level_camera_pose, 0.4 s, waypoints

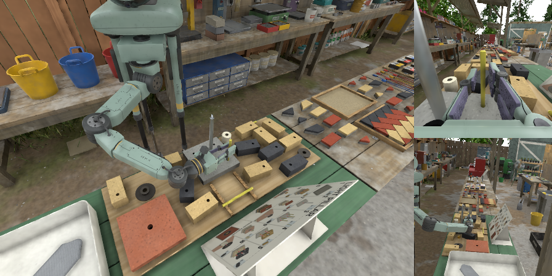R 98 592 539, 81 0 59, 59 0 -81, 23. Base. Camera 715, 1 70 71, 100 -1 0
R525648385581500559559500419023 B500500500

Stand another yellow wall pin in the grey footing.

R518644380581500559559500419023
